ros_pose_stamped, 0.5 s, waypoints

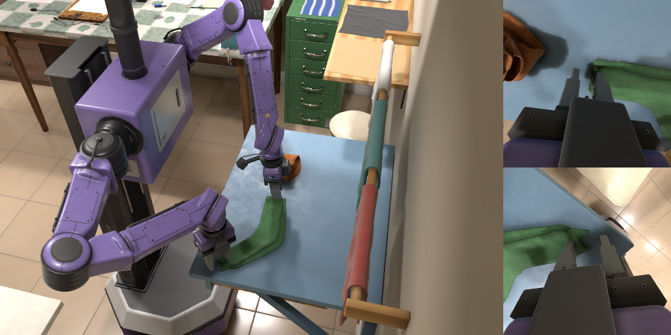R 338 -275 806, 2 -1 -100, -68 -73 0, 40. L 434 2 809, 10 1 -99, 15 -99 0, 25. Base. Camera 648 -963 1865, -21 69 -70, 97 26 -3
right_pose: {position: {x: 0.3380, y: -0.2745, z: 0.8065}, orientation: {x: 0.930, y: -0.368, z: 0.010, w: 0.002}}
right_gripper: {position: 0.0396}
left_pose: {position: {x: 0.4338, y: 0.0016, z: 0.8094}, orientation: {x: -0.996, y: -0.077, z: -0.053, w: 0.003}}
left_gripper: {position: 0.0248}
base: {forward: 0.0000, left: 0.0000, turn_left: 0.000}

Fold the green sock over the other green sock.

right_pose: {position: {x: 0.3465, y: -0.2653, z: 0.8257}, orientation: {x: 0.930, y: -0.368, z: 0.006, w: -0.009}}
right_gripper: {position: 0.0579}
left_pose: {position: {x: 0.4334, y: 0.0194, z: 0.8508}, orientation: {x: -0.996, y: -0.077, z: -0.042, w: 0.003}}
left_gripper: {position: 0.0348}
